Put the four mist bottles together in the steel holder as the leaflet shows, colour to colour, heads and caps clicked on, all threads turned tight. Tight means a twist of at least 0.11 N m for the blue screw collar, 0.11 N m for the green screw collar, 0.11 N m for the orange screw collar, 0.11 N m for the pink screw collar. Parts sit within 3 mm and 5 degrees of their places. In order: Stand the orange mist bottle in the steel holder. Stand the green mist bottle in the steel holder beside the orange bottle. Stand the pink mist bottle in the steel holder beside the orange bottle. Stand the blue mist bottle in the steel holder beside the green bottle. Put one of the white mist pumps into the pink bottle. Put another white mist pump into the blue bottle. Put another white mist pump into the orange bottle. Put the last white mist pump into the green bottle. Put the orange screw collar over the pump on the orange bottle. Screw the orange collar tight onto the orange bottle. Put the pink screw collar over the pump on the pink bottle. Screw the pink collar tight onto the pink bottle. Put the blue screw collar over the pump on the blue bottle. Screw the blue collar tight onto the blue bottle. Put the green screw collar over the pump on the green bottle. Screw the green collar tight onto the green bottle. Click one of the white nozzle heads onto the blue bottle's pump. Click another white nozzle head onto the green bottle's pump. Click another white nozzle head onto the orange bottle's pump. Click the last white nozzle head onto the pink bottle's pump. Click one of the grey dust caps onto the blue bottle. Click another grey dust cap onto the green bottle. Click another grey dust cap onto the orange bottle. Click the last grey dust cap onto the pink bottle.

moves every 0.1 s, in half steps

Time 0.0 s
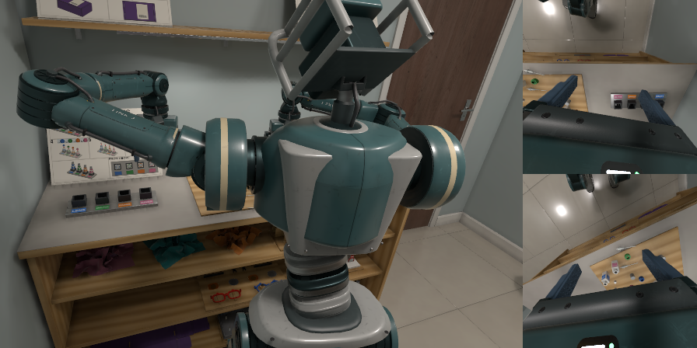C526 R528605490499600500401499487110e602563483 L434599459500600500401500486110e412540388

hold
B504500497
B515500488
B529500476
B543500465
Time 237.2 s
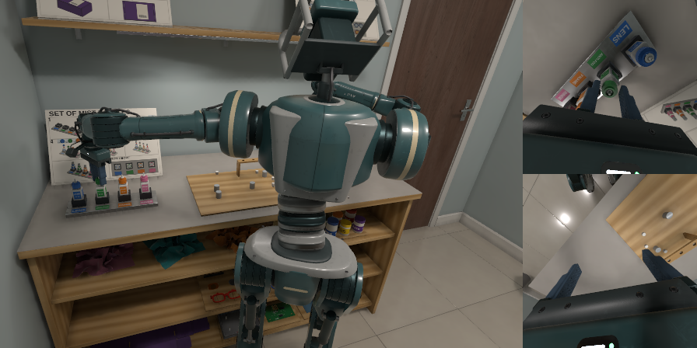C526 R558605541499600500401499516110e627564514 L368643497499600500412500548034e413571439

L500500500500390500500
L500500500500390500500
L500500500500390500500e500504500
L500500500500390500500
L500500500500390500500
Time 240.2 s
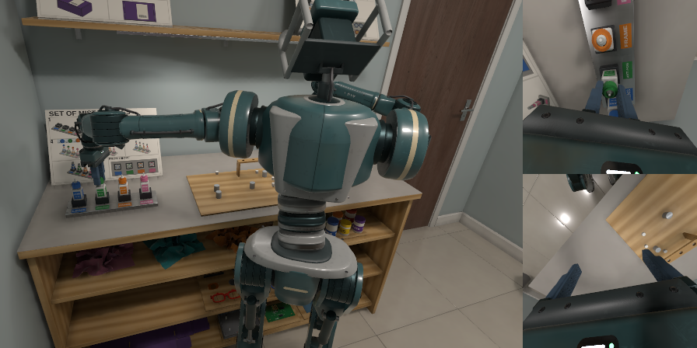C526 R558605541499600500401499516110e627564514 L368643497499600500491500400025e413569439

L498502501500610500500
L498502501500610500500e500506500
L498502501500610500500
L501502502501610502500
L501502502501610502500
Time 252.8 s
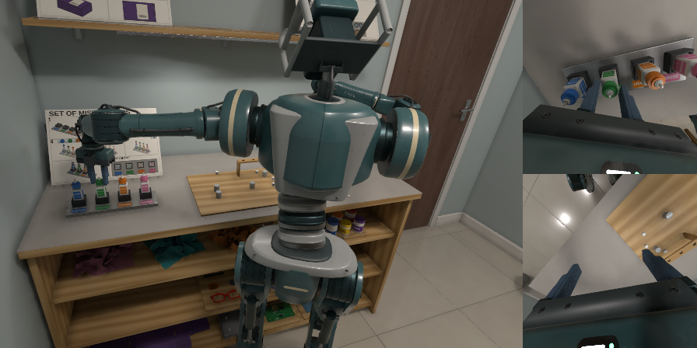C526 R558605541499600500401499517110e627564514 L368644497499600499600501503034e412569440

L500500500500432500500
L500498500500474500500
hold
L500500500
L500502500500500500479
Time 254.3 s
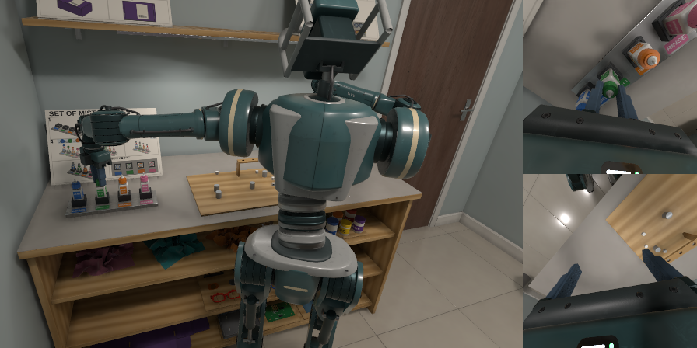C526 R558605541499600500401499516110e627564514 L368644497499600499577500437025e412569440

L500502500500612500500
L500502500500614500500e501504498
L500502500500614500500
L501502502500612500500
L501502502500612500500e500504500
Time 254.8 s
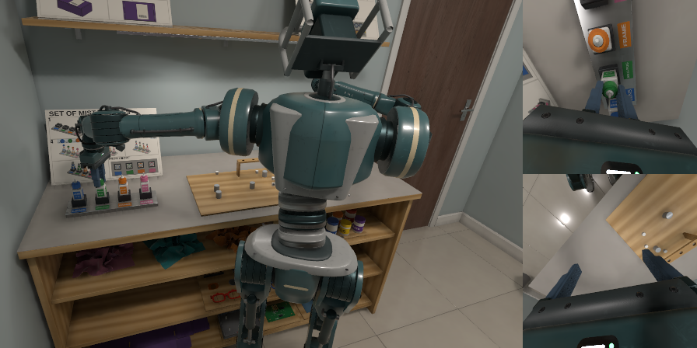C526 R558605541499600500401499516110e627563514 L368645497499600500487500401025e413569440

L501502502499614498500
L500502500499614498500
L500502500500612500500e500502500
L500502500500612500500
L501502502500612500500
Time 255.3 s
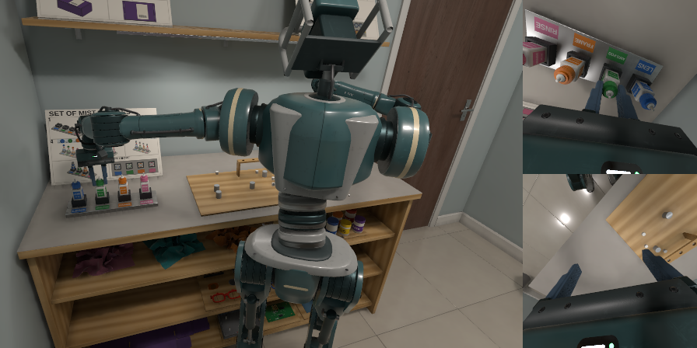C526 R558605541499600500401499517110e627563513 L368645497500600500408500460025e413570440

L501502502500612500500e500504500
L501502502500612500500
L500502500500612500500
L500502500500612500500e500502500
L500502500500614500500
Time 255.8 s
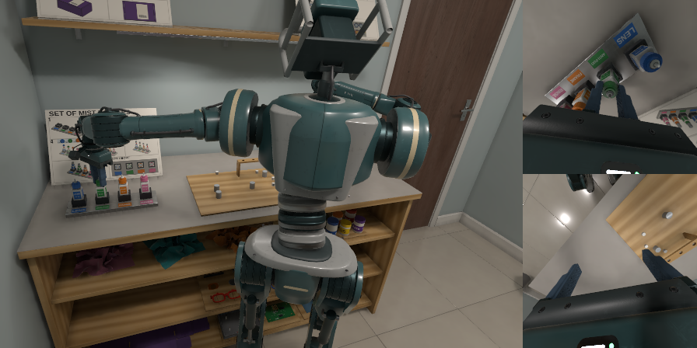C526 R558605541499600500401499517110e627564514 L368645497499600499418500557025e412570440

L500502500500608500500
L500502500500584500500
L501502502500556500500e500506500
L501502502500542500500
L500502500500540500500
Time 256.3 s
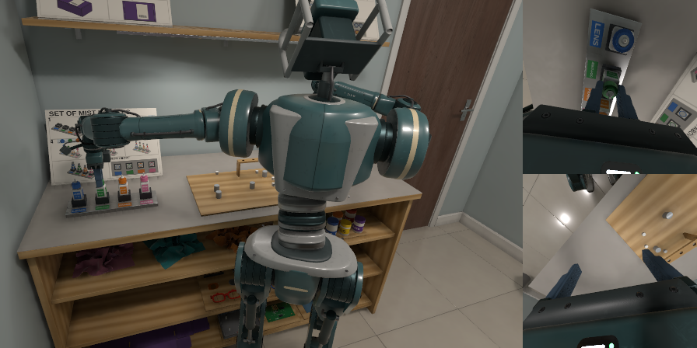C526 R558605541499600500401499516110e627564514 L368645497499600499467500594025e413571440

L500502500500540500500
L500502500500538500500
L500502500500530500500
L500500500500492500500
L500500500500480500500
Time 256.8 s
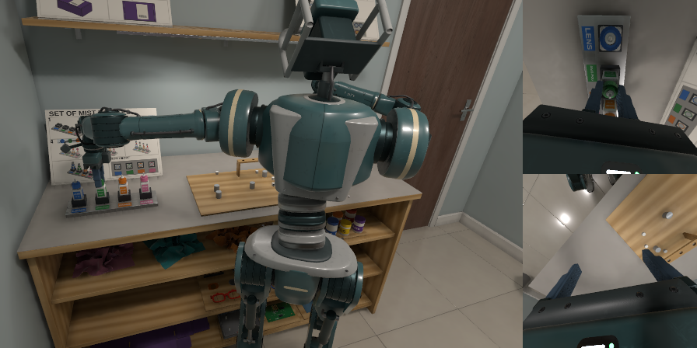C526 R558605541499600500401499517110e627564514 L368645497499600499480501598025e413571440

hold
hold
hold
L500500500500510500500
L500500500500520500500
L500500500500522500500
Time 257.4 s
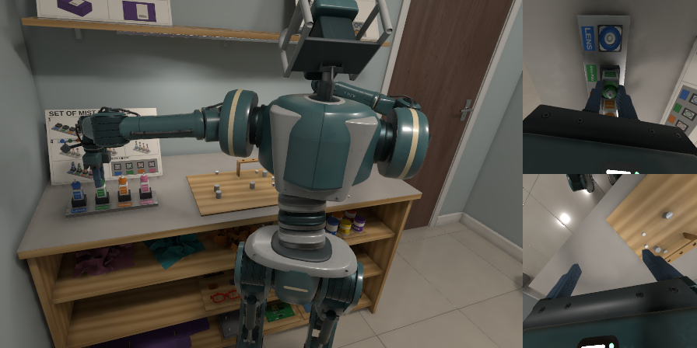C526 R558605541499600500401499516110e627564514 L368645497499600499486501599025e413570440

L500500500500522500500
L500500500500516500500
hold
hold
L500500500500510500500
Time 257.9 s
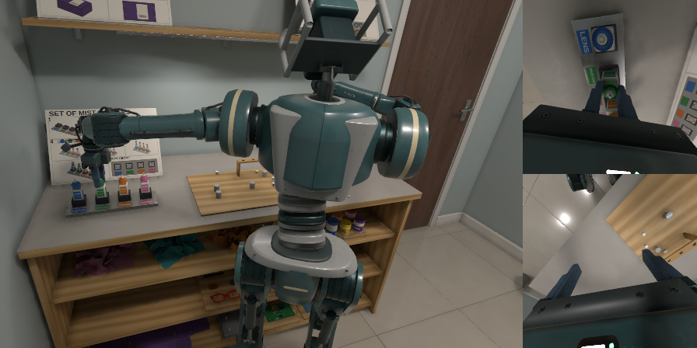C526 R558605541499600500401499516110e627564514 L368645497499600499496501600025e412570440

L500500500500518500500
L500500500500516500500
hold
hold
L500500500500490500500
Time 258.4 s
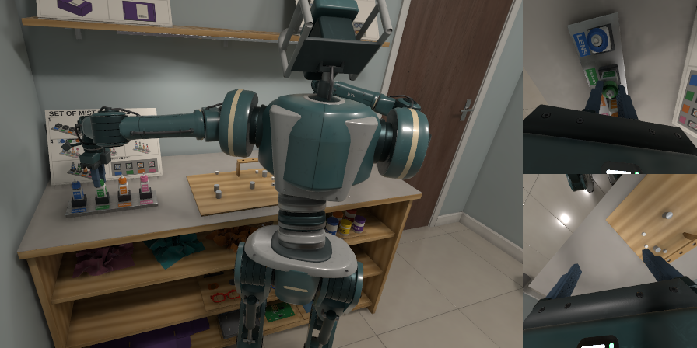C526 R558605541499600500401499516110e627564514 L368645497499600499505501600025e412570440

L500500500500480500512
L500500500500482500500
hold
hold
L500496500
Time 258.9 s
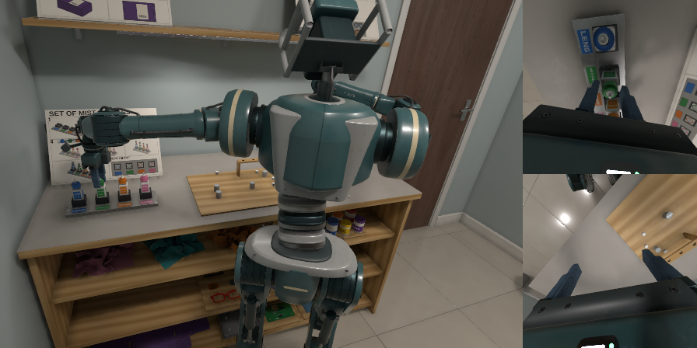C526 R558605541499600500401499516110e627564514 L368645497499600499495501600037e412570440

L500472500
L505446503500502500500e501494489
L528434521500512500500e502494491
L555444543500522500494e499494502
L581474565500528500500e496494516
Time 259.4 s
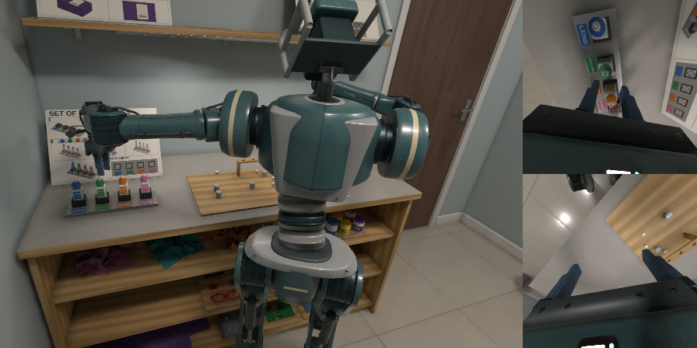C526 R558604541499600501401499516110e627564514 L374633502499600500503500600033e413568438

L599508577500530500500e493500529
L607524583499530498500
L609528585499530498500
L609528583499532498500
L609528583500532500500
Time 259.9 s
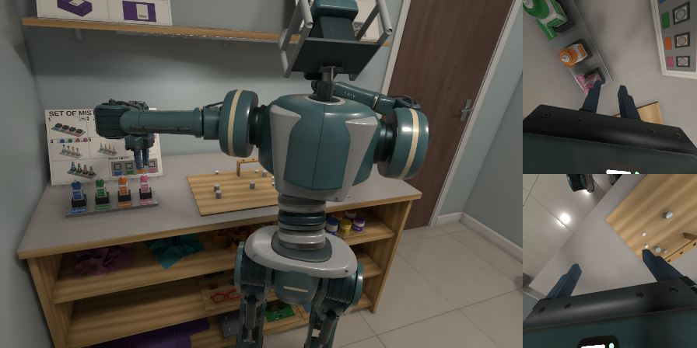C526 R558605541499600500401499517110e627564514 L401638524499600499530501595031e410568451

L606528582500530500500
L607528583501530498500
L607528583501532498500
L606526582499532498500
L607526583500530500500
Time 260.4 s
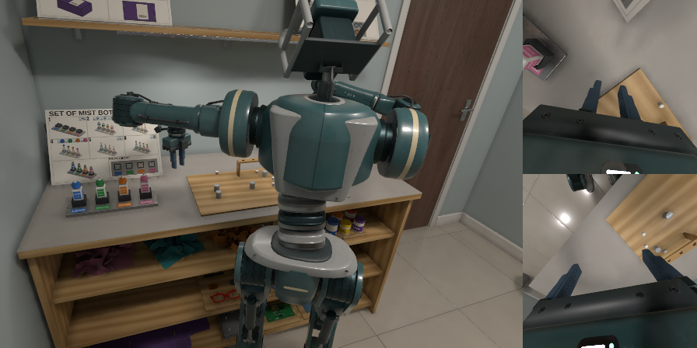C526 R558605541499600500401499516110e627564514 L429645546500600499556501583031e412568476

L607526583502530499500e536502613
L600526579502530499500
L589522572502526499500
L580522562499522498500
L568520552501520498500
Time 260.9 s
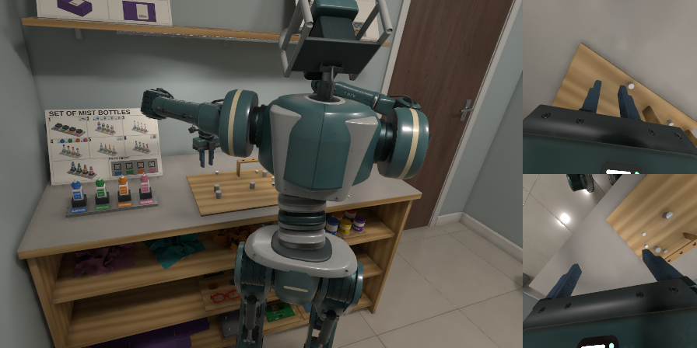C526 R558605541499600500401499516110e627564514 L453651566500600499575501566031e424570503

L547520537502514499500
L531520523502508499500
L515514510500504500500
L508508506
hold
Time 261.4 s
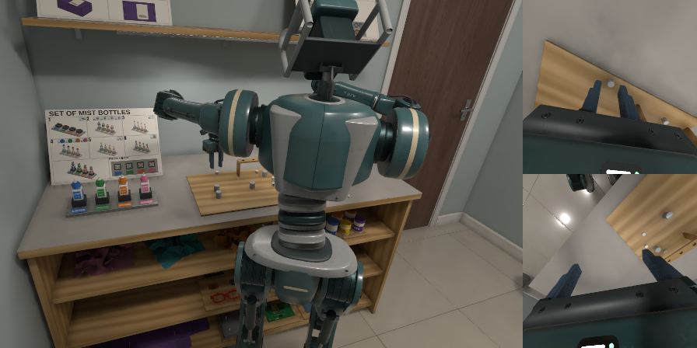C526 R558605541499600500401499516110e627564514 L461656572500600499580500560031e430572510

hold
hold
hold
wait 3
L503520497
L505536497500500500494
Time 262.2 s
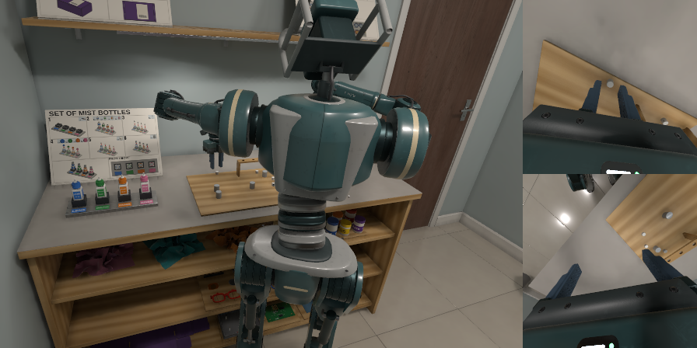C526 R558605541499600500401499516110e627564514 L461657572500600500580500561031e430573510

L503540497
L502532499
L501518498
L500506500
hold
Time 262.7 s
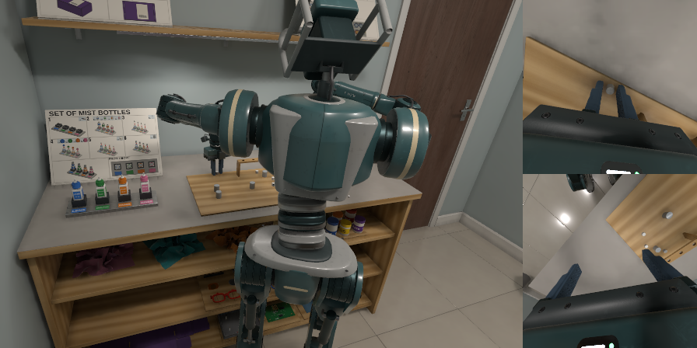C526 R558605541499600500401499516110e627564514 L462664572500600500580500560025e431576512

L500500500500500500475
hold
hold
hold
hold
hold
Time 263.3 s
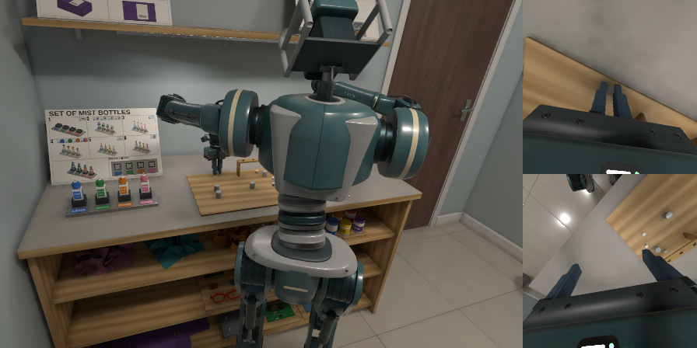C526 R558605541499600500401499516110e627564514 L462664572500600500580500560013e431576512

L483482490500494500500
L465466476500482500500
L439462458500464500500
L419468443500448500500
L404470432500436500500
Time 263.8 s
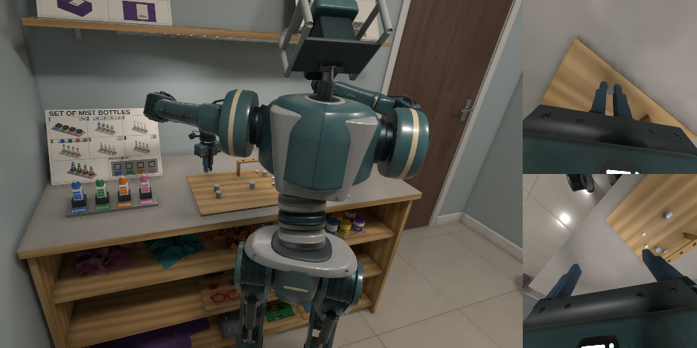C526 R558605541499600500401499516110e627564514 L450657563500600500563500578012e422572500

L395468424500430500500
L390468421498426501500
L391470423498428501500
L389470424498426501500
L391470423500426500500e482492401
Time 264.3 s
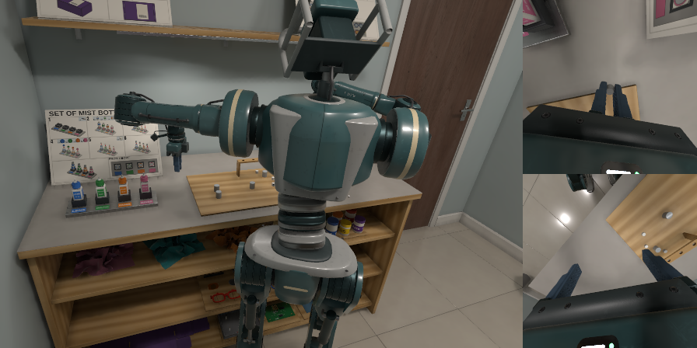C526 R558605541499600500401499517110e627564514 L422648543500600500502500600012e411568473

Re501502502 L391472423500428500500e490500406
L391470423498428501500
L391470423498428501500
L390470421498428501500
L391470423500428500500
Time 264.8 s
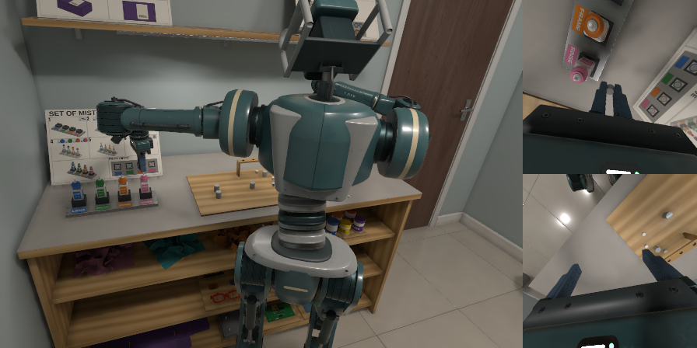C526 R558605541499600500401499517110e627564514 L394641522500600500439500579012e410567451

L391470423500428500500e507502455
L391470423498428501500e505504465
L393470425498428501500e505502478
L399472430499432502500
L404476434501438502500
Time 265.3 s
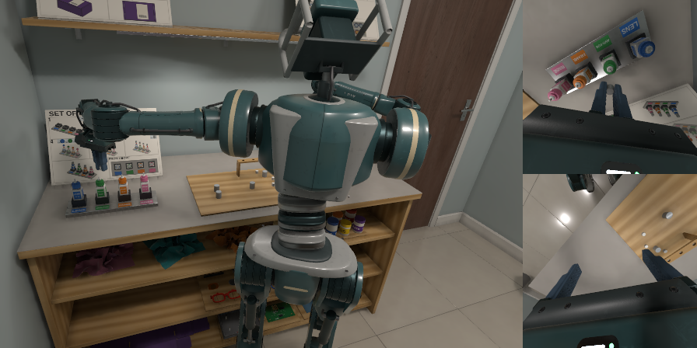C526 R558605541499600500401499516110e627564514 L366633501501600500403501526012e412567443

L417484443501446502500
L432494454500454500500
L455510471498470501500
L476522486499482502500
L491520496499492502500
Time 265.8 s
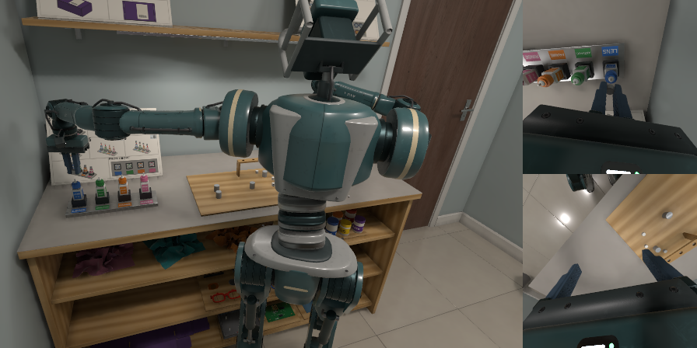C526 R558605541499600500401499516110e627564514 L351633490500600500400500490012e411568446

L495512497500496500500
hold
L501502502
hold
hold
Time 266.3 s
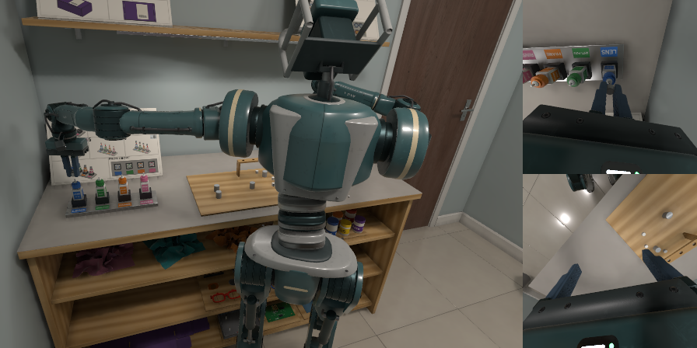C526 R558605541499600500401499517110e627564514 L350634490500600500401500488012e411568447

L500500500
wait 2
L499502498
L501506498
L503510495
L503510497
L501508498
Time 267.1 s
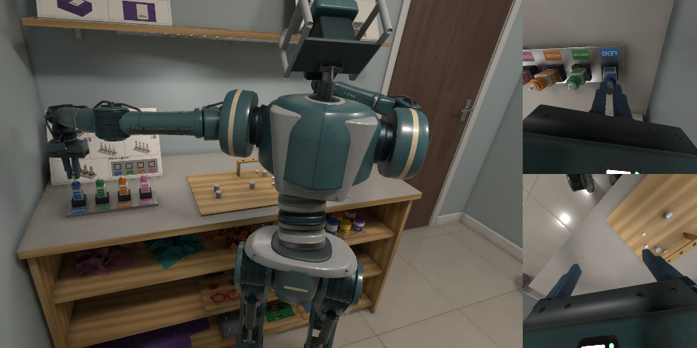C526 R558605541499600500401499516110e627564514 L351636490500600500401500489012e411568446

L500506500
L499506502
L499504502501500502500
L499504502
L500506500
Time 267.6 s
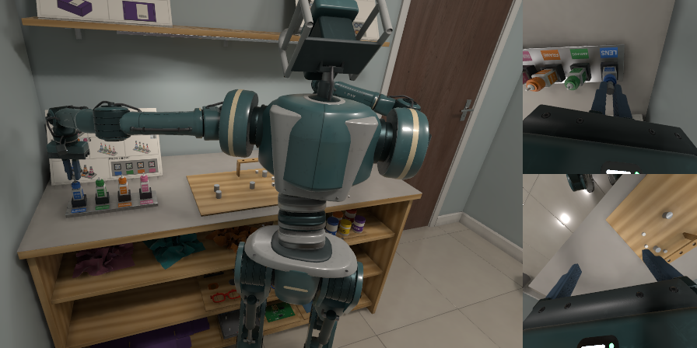C526 R558605541499600500401499516110e627564514 L351637490499600500401499488012e411569446

L500508500
L499510498
L499512498
L499516498
L499518498
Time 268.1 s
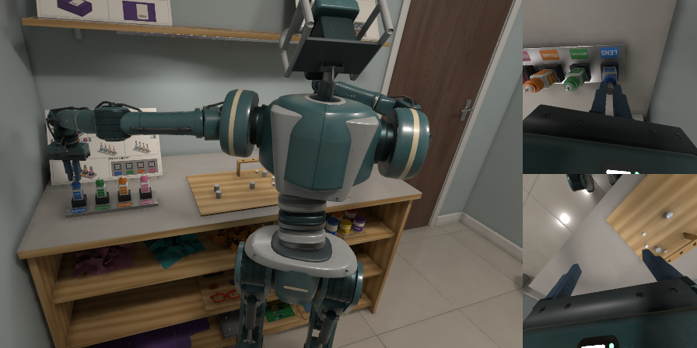C526 R558605541499600500401499516110e627564514 L351639490499600500401499488012e411569447

L499516498
hold
L499510498
hold
hold
L499506498
L499504498499500498514
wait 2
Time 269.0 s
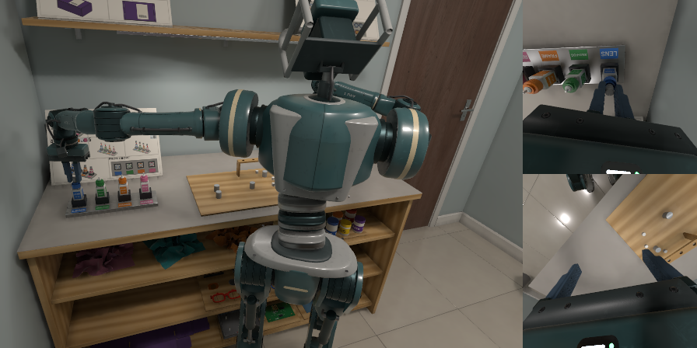C526 R558605541499600500401499516110e627564514 L351640490500600500401500488021e411569447

hold
L501494502500500500504
L502470501
L509446504
L541446514498498501500
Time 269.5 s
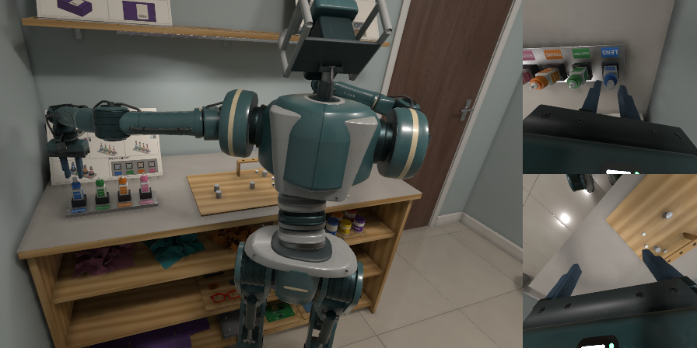C526 R558605541499600500401499516110e627564514 L351634490500600500401500488030e411568445

L577458527498496501500
L607480538500494500500e513494447
L623498542500494500500e511504456
L628510545499494498500e508502475
L630512546499494498500e503498489
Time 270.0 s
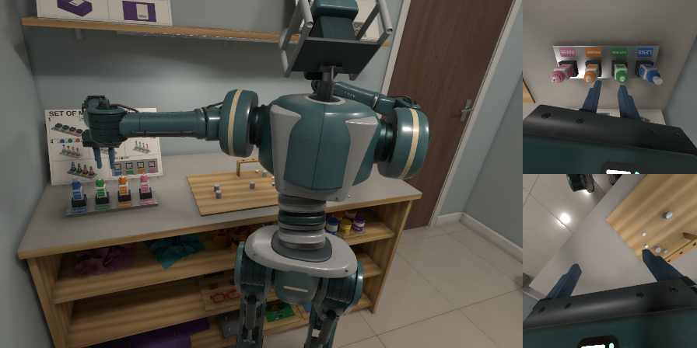C526 R558605541499600500401499517110e627564514 L378629500499600500401499484030e414566434

L630512546499494498500
L630510546501494498500
L630512546501494498500
L630512546499494498500e489504536
L630512546499494498500e487508551
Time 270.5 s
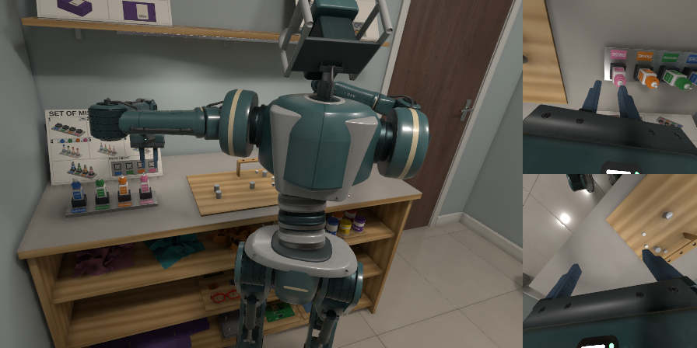C526 R558605541499600500401499516110e627564514 L412632513499600500402499478030e413565439

L628510547e486508566
L628510545499496498500e487504578
L626510545499494498500e491504591
L626510545499494498500e498506604
L626510545501494498500
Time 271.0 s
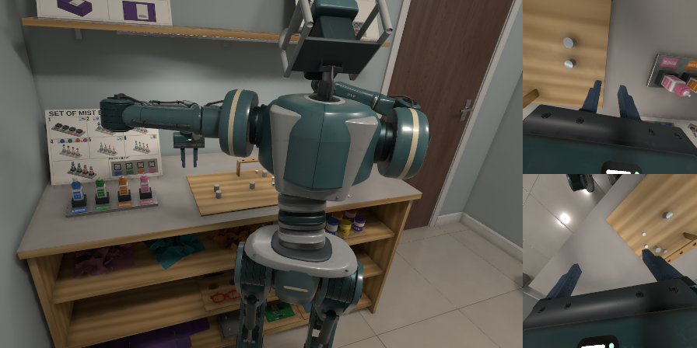C526 R558605541499600500401499516110e627564514 L445634526499600500403499474030e410567461

L628510547501494498500
L626510547499494498500
L628510547500494500500
L628510545500494500500
L628510545499494498500e570504624
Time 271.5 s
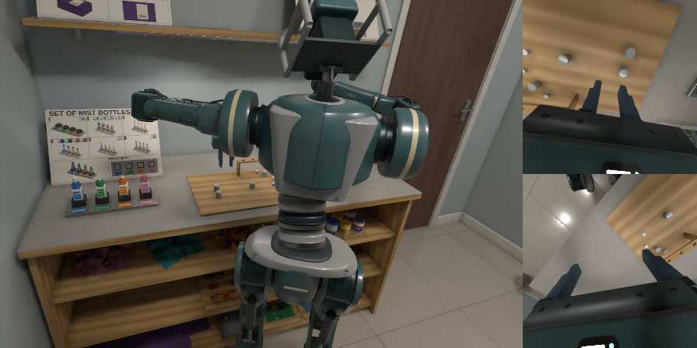C526 R558605541499600500401499516110e627564514 L479637539499600499405499469030e419570495

L626510547501494498500
L626508547502494499500
L623514544
L607530538499496498500
L587546531499494498500
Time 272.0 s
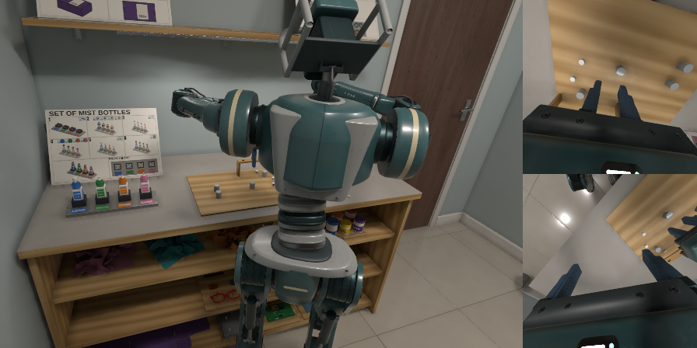C526 R558605541499600500401499516110e627564514 L511641551499600499407499465030e443573522

L565556520
L553558511
L541548506
L530530504e528510511
L519518503
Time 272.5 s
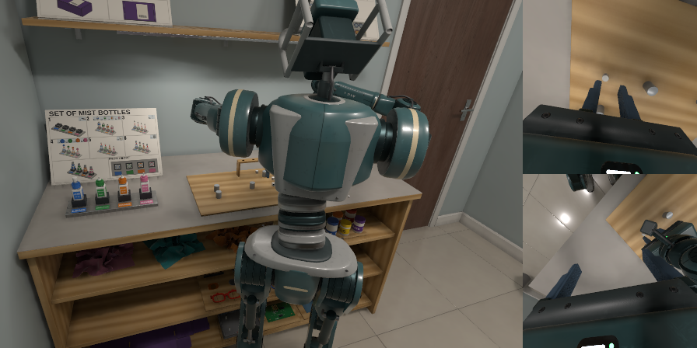C526 R558605541499600500401499516110e627564514 L524654554499600499407499463030e456580529

L509508502
L504504501
hold
hold
L498500501
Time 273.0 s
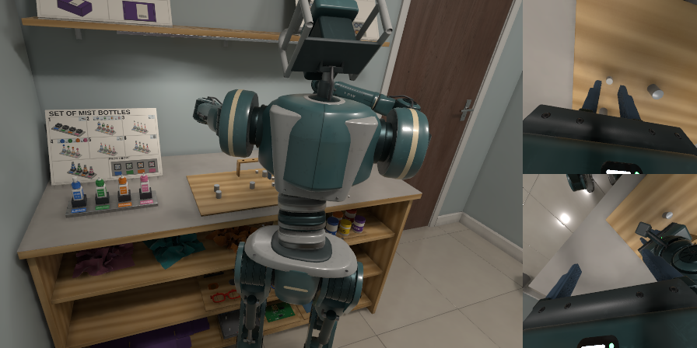C526 R558605541499600500401499516110e627564514 L526655554500600500407500463030e458580529

hold
hold
hold
L502522499
L502540499500498500494
L502546499
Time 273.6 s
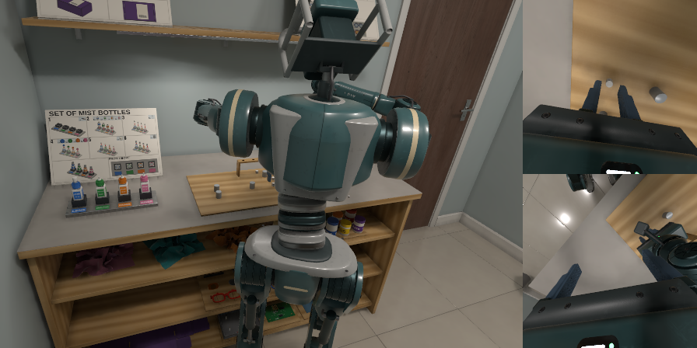C526 R558605541499600500401499517110e627564514 L526659554500600500407499463030e458582529

L500534500
L500520500
hold
hold
L500500500500500500475
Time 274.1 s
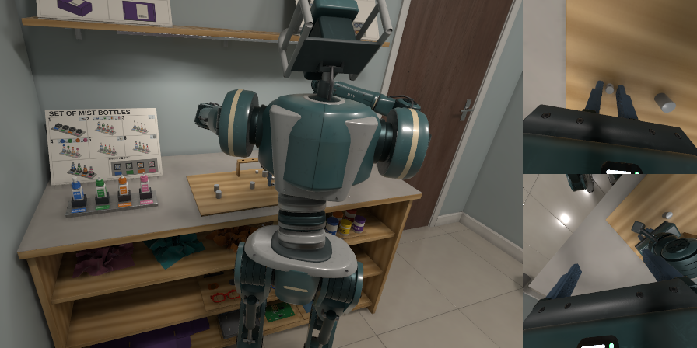C526 R558605541499600500401499517110e627564514 L526664554500600500407500462024e459585529

hold
hold
hold
hold
hold
L478482502
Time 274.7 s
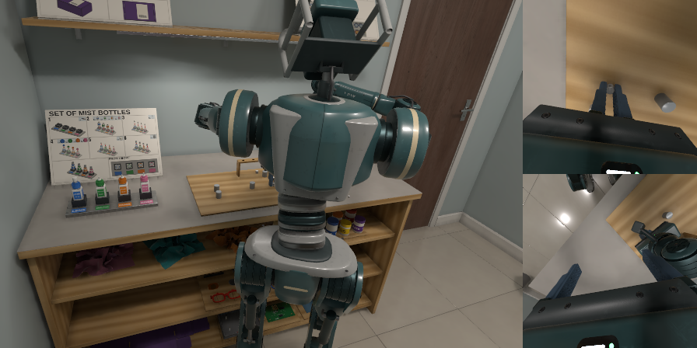C526 R558605541499600500401499517110e627564514 L525664554500600500407499462013e459585529

L453460502
L431444498
L415442485e420460463
L395452472500500500500e405460445
L377466458e395470422
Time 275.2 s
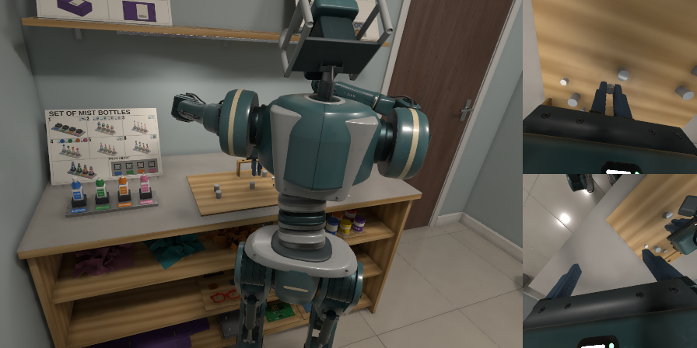C526 R558605541499600500401499517110e627564514 L503651550500600500407500462013e441576520

L371476451e397474407
L371478451
L371478451
L369478452
L369476452
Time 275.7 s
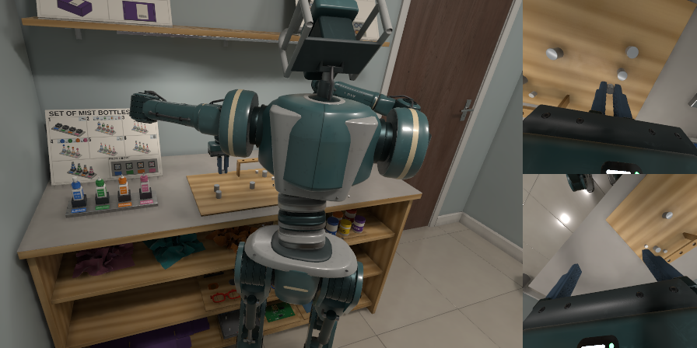C526 R558605541499600500401499516110e627564514 L469644537500600500407500462013e417570491

L372476453
L372478453
L374478453
L372478453e490490385
L369478452e501498392
